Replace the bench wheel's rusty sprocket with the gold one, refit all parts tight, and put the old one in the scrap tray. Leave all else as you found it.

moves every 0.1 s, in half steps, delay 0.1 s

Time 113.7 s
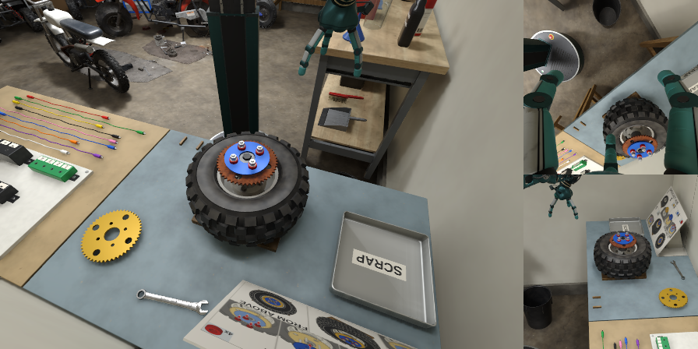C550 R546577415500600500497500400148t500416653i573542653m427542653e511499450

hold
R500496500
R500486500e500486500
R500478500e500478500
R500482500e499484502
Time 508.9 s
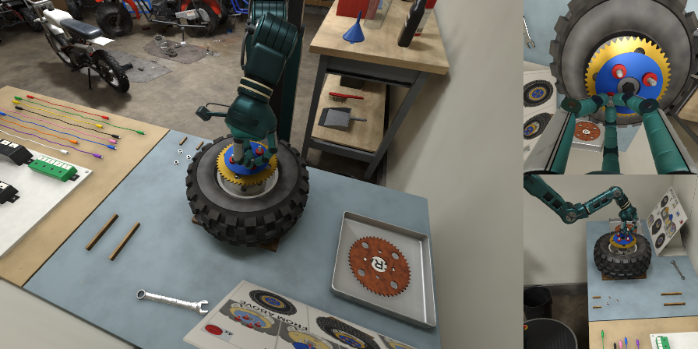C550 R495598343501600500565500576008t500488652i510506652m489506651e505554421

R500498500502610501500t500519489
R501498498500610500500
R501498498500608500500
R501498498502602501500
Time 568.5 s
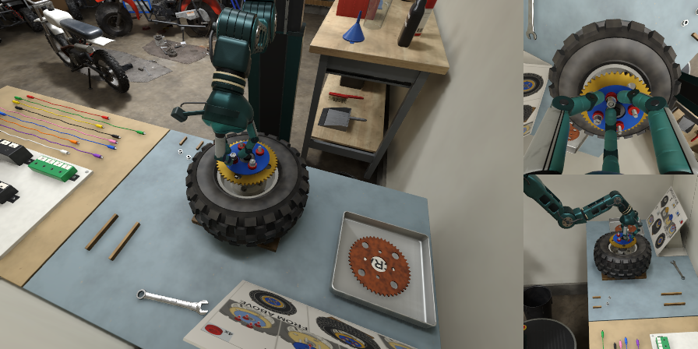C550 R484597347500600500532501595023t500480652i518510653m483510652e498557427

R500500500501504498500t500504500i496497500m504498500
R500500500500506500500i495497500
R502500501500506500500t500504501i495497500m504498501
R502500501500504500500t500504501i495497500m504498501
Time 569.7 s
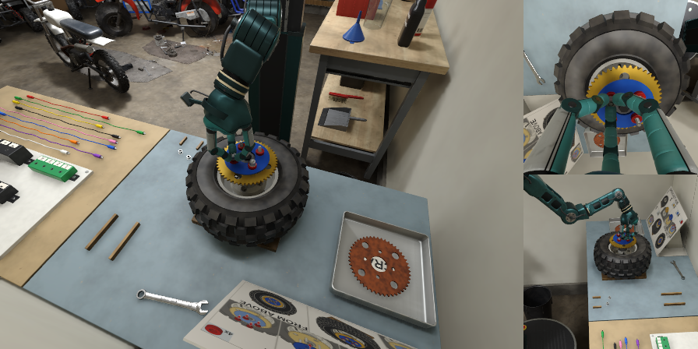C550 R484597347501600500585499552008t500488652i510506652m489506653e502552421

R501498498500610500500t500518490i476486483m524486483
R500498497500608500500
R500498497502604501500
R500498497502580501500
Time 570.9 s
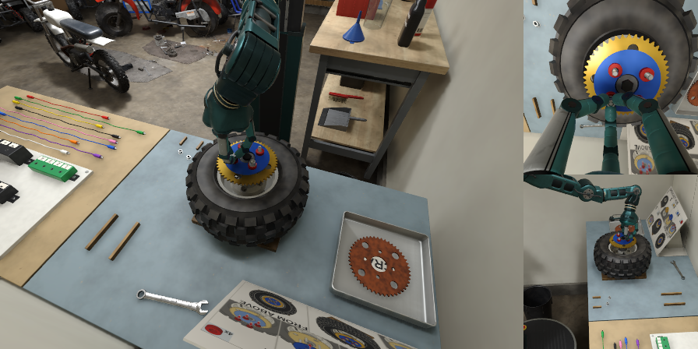C550 R484598347500600500573500432007t500489652i510506652m489506652e500527400

R500500497498478499500t500499500i501500500m499500500
R501500498498464499500t500499499i501500499m499501499
R500500500500434500500t500498499i501500499m498501499
R500502500500406500500t500498499i501501499m497502500
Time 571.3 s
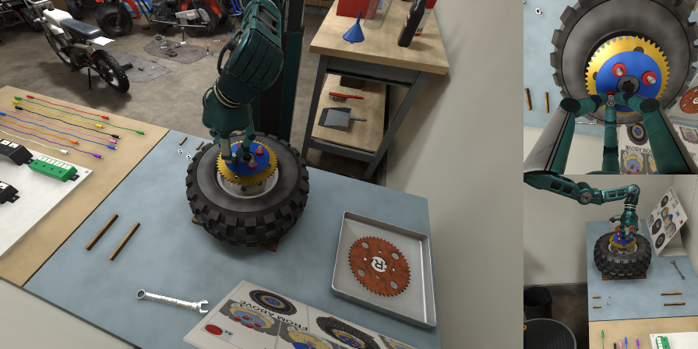C550 R484597347501600500583499445011t500486653i513507653m488507653e501532403

R502502501499396502500t500494500i505503499m495503500
R500500503499394502500
R499500502500394500500
R499500502500394500500
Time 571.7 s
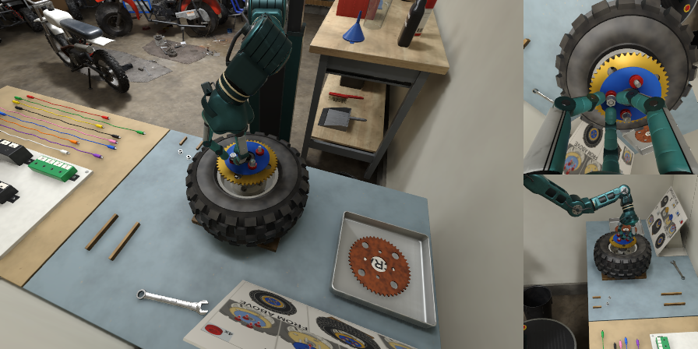C550 R484597347500600500599500517021t500481652i517510652m484509652e503547415

R499502502500394500500i500500501
R499502502498398499500
R500500500498422499500
R499500502499450502500
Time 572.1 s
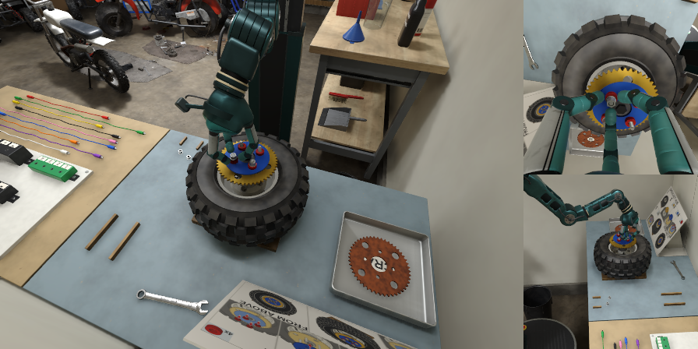C550 R484597347500600500557499582024t500480652i518510653m483510652e500555425

R499500502500472500500
R500500500501486498500
hold
hold
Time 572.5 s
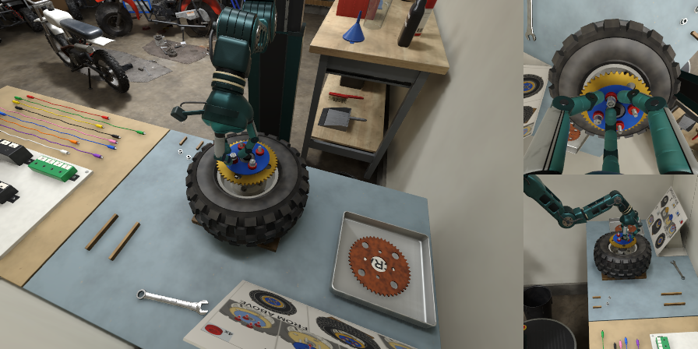C550 R484597347500600500533500594024t500480652i518510653m483510652e498556427

R499502502500500500500
hold
Rt500502500i497498499m502499500
R502500501500502500500t500505500i495497499m504498500
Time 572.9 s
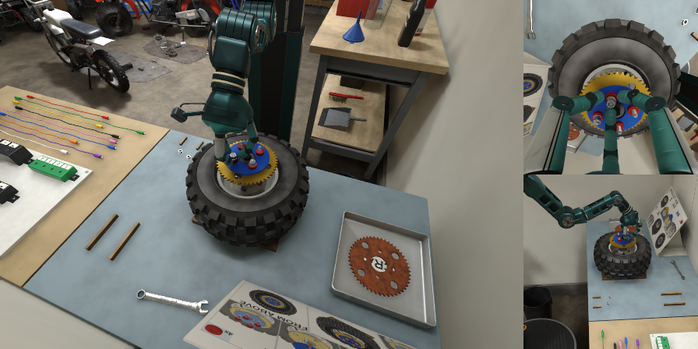C550 R484598347500600500533500595024t500480652i518510653m483510652e498556427

R502500501500504500500i495497500
R500500500500504500500t500505500i496498500m504498500
R500500500500504500500t500505500i496498500m504498500
R500500500500506500500t500505500i496497500m504498500
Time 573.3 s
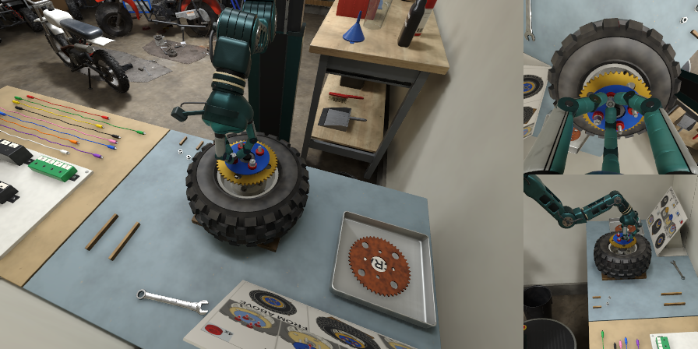C550 R484598347500600500535500594013t500486652i512507652m487508652e498557427

R500500500500506500500t500501500i499500500m501500500
R500500500500512500500t500507496i491495494m510494494
R500500500500526500500t500514492i482490488m518489488
R500500500500558500500t500519488i477487483m524486483
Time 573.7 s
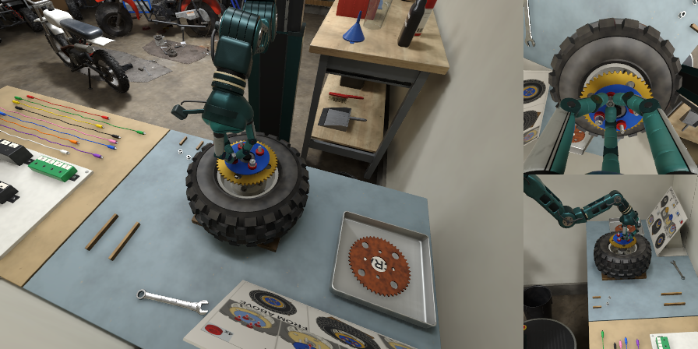C550 R484598347500600500543500590009t500487652i511506652m488507652e498556427

R500500500500592500500t500513493i484491490m516490490
R501498498500606500500i484491490m517490489
R501498498500608500500t500514492i482489488m519489487
R501498498502610501500t500517490i479488485m521488485
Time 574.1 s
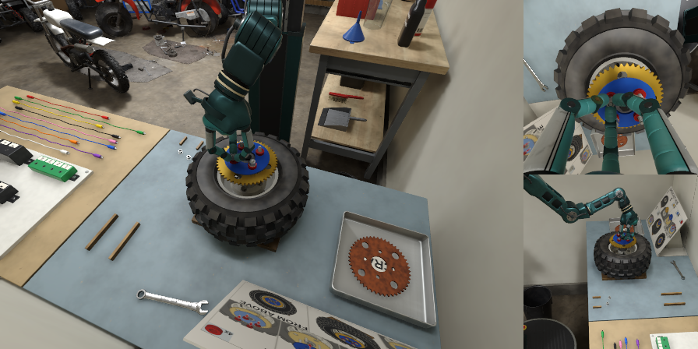C550 R484598347501600500590499543008t500488652i510506652m489506652e501552421

R501498498502610501500i478488485m522487485
R500498497500608500500
R500498497500604500500
R498496499502580501500
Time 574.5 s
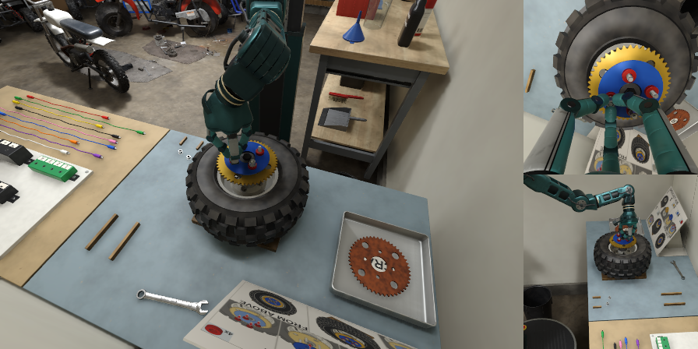C550 R484598347500600499593499463007t500488652i510506652m489506651e502540409

R498496499500552500500
R498498499501528498500
R498496499501514498500
R498496499498506499500
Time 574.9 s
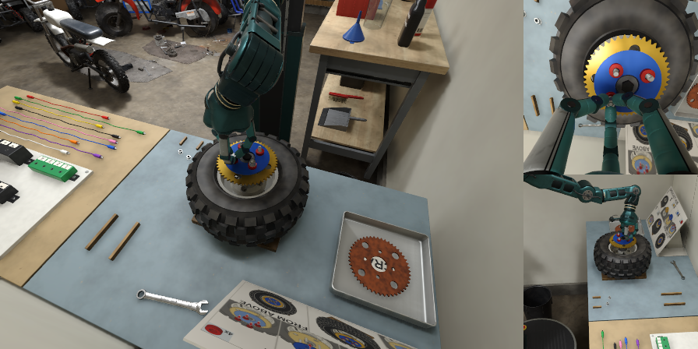C550 R484598347499600501574501433007t500488652i510506652m489506652e501528400

hold
hold
R498498499500496500500t500513493i483490489m517490489
R498498499500490500500t500505498i494496497m506497497
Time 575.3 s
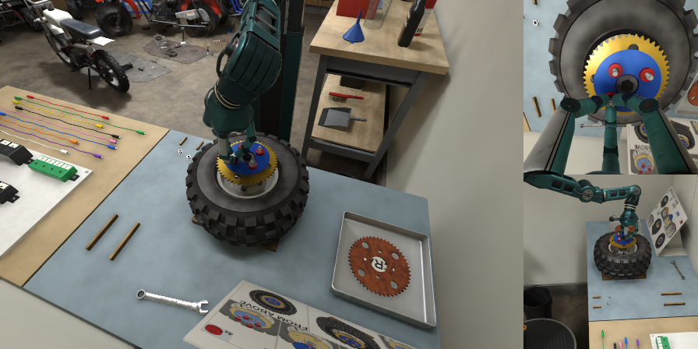C550 R484598347500600500573500432007t500488652i510506652m489506652e500528400

R498498499498480499500t500499500i501500500m499500500
R498498499498464499500t500499500m499501500
R500500500500434500500t500498499i501500499m498501499
R502502501500406500500t500498499i501500499m498501500
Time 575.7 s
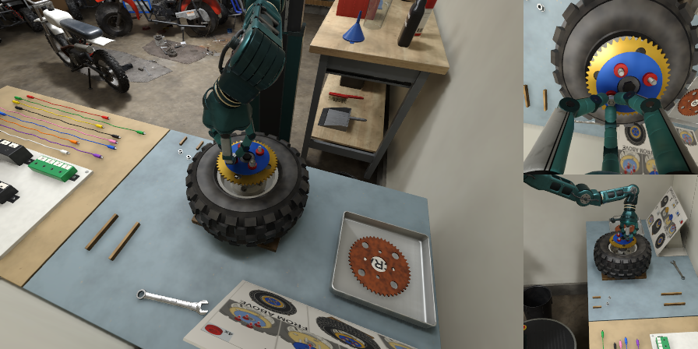C550 R484597347500600499587499450012t500486652i513508653m488507652e501533403

R502502501500396500500t500495500i503502499m496502500
R500500503500394500500t500495501i504502500m496502501
R499500502500392500500m496502501
R499502502499392502500
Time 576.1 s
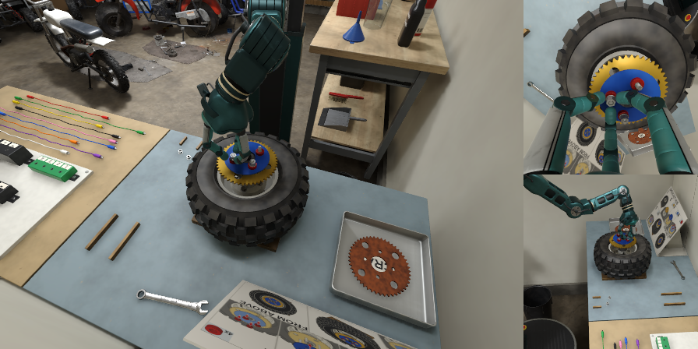C550 R484597347501600500596499527021t500481652i516509652m485509652e503547416

R499502502499394502500
R499500502500400500500
R500500500500422500500
R500500500498450499500
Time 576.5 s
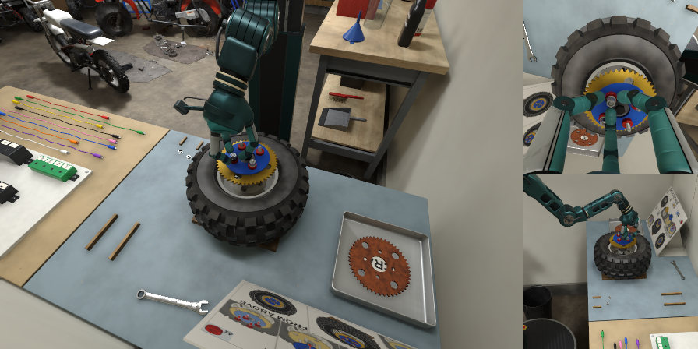C550 R484597347500600500551500586023t500480652i517510652m483510652e500555425

R500502500498472499500
R499500502500486500500
hold
R500500500
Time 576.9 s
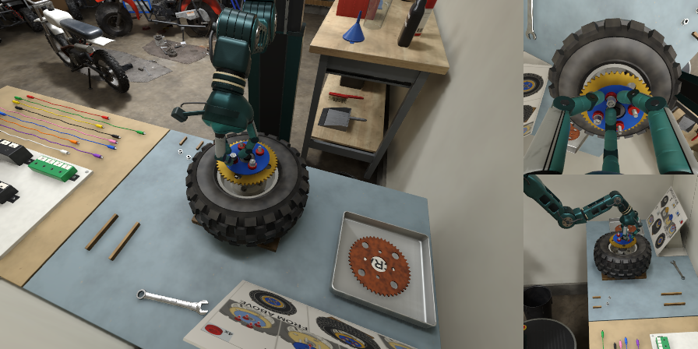C550 R484597347500600500533500595023t500480652i517510652m483510652e498557427

hold
R500500500500500500500
Rt500503500i498499500m502499500
R500500500500502500500t500505500i496498500m504498500
R500500500500504500500t500505500
R500500500500504500500t500505500i496498500m504497500
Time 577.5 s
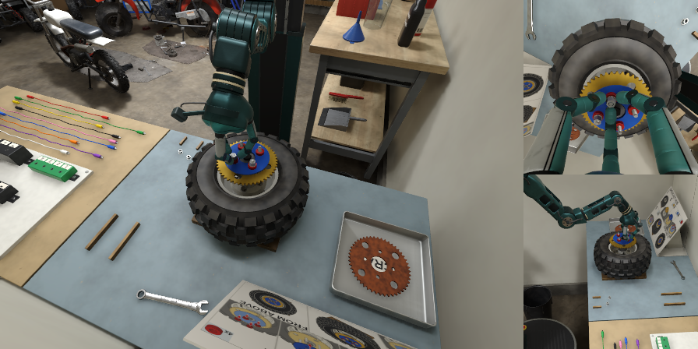C550 R484598347500600500534500594017t500484653i515509652m485509652e498557427

R500500500500504500500t500505500i496498500m504497500
R500500500500504500500t500505500i496498500m502499500
R500500500500506500500t500500499i496497500m500500499
R500500500500512500500t500507496i491495495m510494494
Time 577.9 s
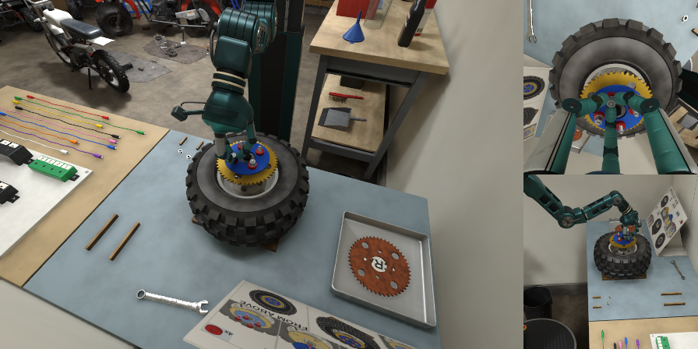C550 R484597347500600500537500593011t500487653i512507653m487508653e498557427

R500502500500526500500t500514492i484491489m519489489
R502500501501560498500t500515493i484491489m519489489
R500500500500592500500m517490490
R501500498502606501500t500515492i484491489m518490489
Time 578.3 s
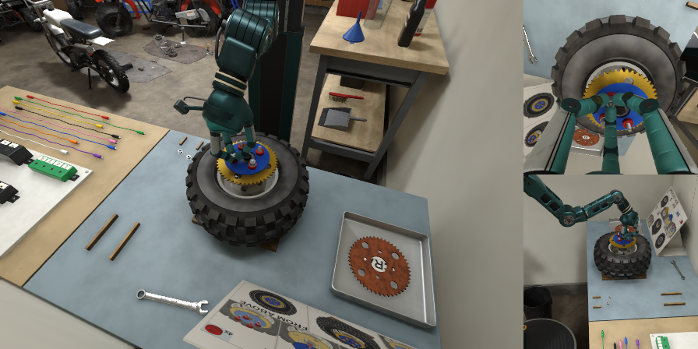C550 R484598347501600500566499575008t500488652i510506652m489506652e500556425

R502498501502608501500t500516491i481489487m520488487
R501500498500608500500t500518490i479488485m522487485
R501500498500610500500t500519489i478487484m523486484
R501498498502610501500
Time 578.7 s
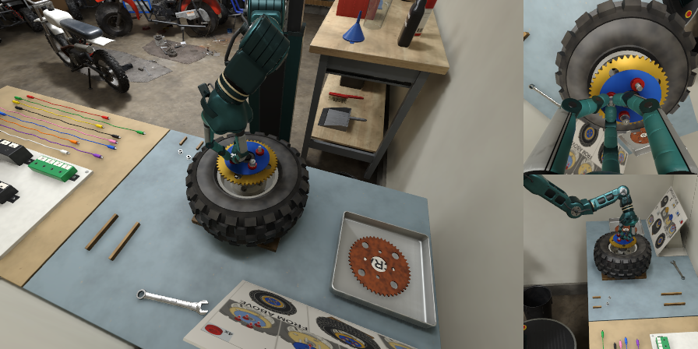C550 R484598347501600499600499503007t500489652i511506652m489506652e503547415

R501498498503604500500
R501498498503580500500
R501498498500552500500
R500498500500528500500
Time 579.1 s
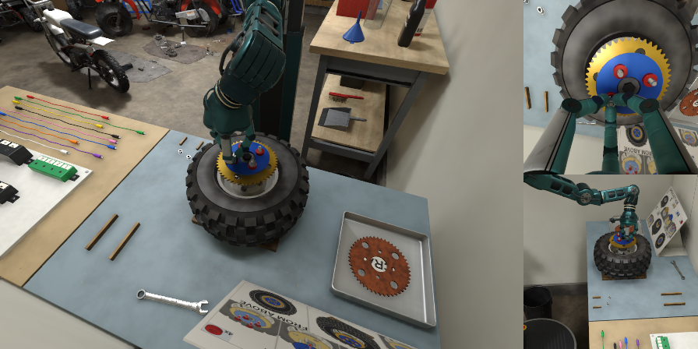C550 R484598347499600500580501439007t500489652i510506652m490506652e501532403

R498498499500514497500
R500498497500506497500t500516491i481489487m519488487
Rt500513493i485491490m515491491
R501498498500500500500t500515492i482489488m518489489
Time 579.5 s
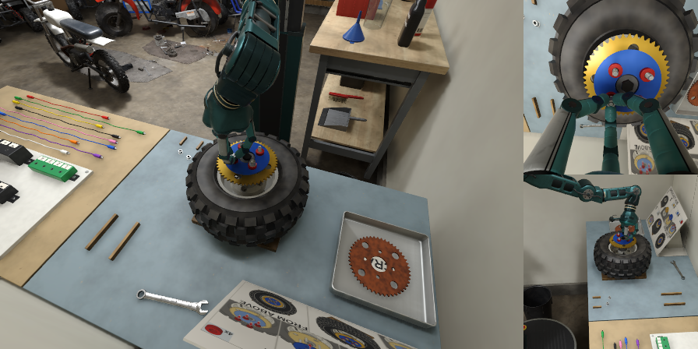C550 R484598347500600500573500432007t500489652i511506652m489506652e500527400

Rt500517490i480488486m520488487
Rt500514493i484490490m516490490
R501498498500496500500t500505498i494497497m506497497
R500498497500490500500t500499500i501500500m499500500
R500500497500478500500t500499500i501501500m499501500
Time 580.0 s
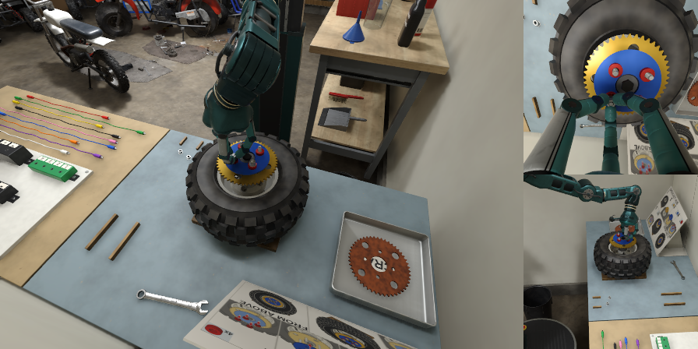C550 R484598347500600500574500432008t500488653i511506652m489506652e500527400

R500500500498464499500t500499500i501501500m498501500
R500502500498434499500t500498499i501501499m498501500
R500502500500408500500t500494499i504503499m495503500
R502502501500396500500t500494499i505503499
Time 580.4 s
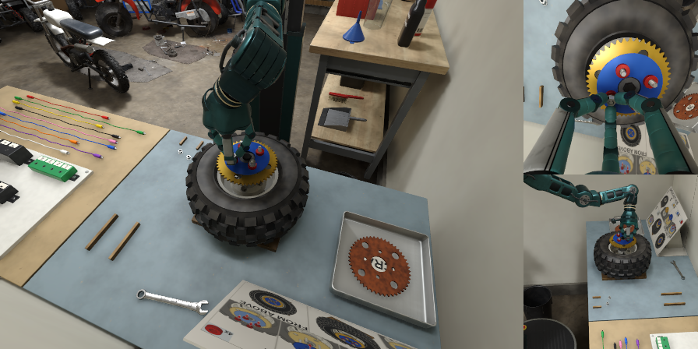C550 R484598347501600500591499458014t500485653i514508652m487507652e502536406

R500500503500394500500i505503500
R500500503499394502500i502501500
R499500502499394502500i500500501
R499502502500392500500
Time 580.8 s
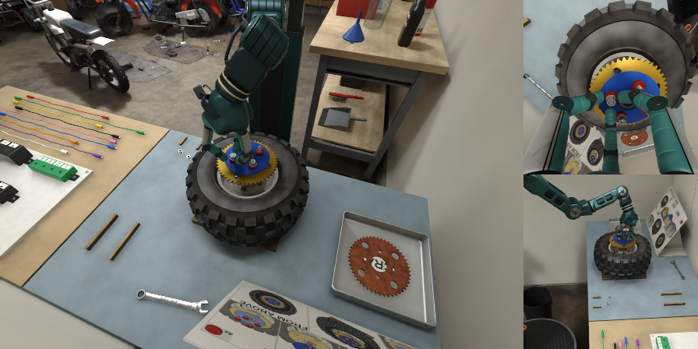C550 R484598347501600500593499536024t500479652i519511652m483510652e502550418

R499502502500398500500
R499500502497422500500
R499500502498450499500
R499500502500472500500
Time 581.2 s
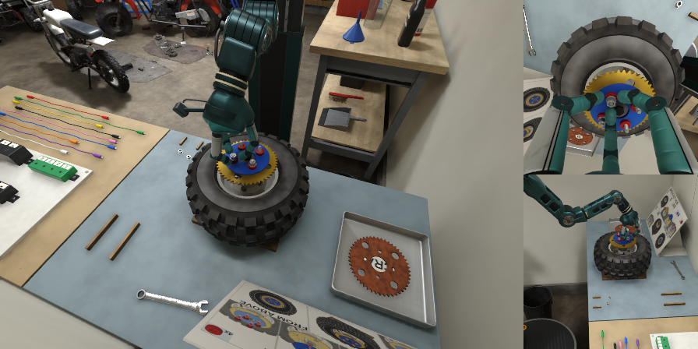C550 R484598347500600500546500589024t500479652i518510653m483510652e499556427

R500500500500486500500
hold
hold
hold
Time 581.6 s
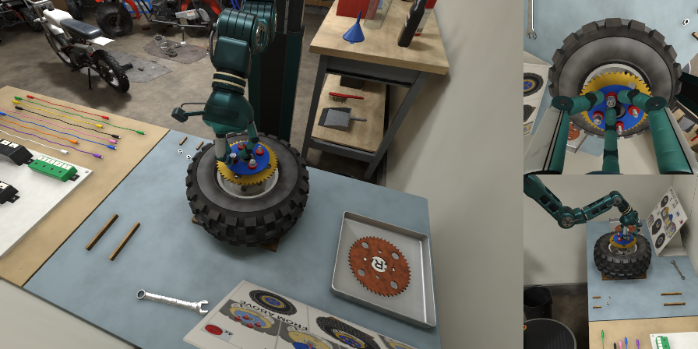C550 R484598347500600500533500595024t500479652i518510653m483510652e498557427

R499500502500502500500t500504501i495497500m504498500
R499500502500504500500
R500500500500504500500t500504500i495497500m504498500
R501500498500504500500t500506500i495497500m504498500
R500500500500504500500i495497500m504498500
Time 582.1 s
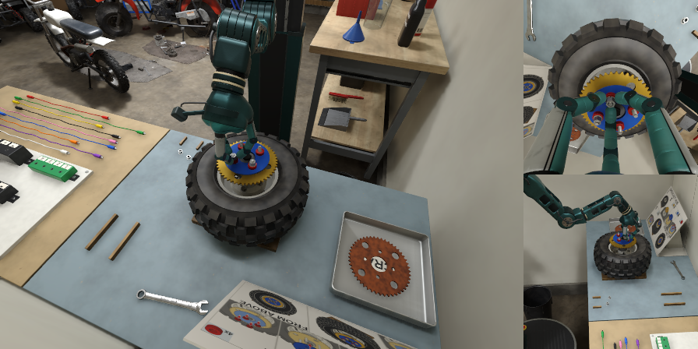C550 R484598347500600500535500594016t500483653i514508653m486508652e498557427

R500500500500506500500t500505500i497498500m500500499
R500500500500514500500t500504498i494497497m505497497
R500502500501526498500t500511494i485492491m515492492
R500502500501558498500t500517490i477487484m523487486
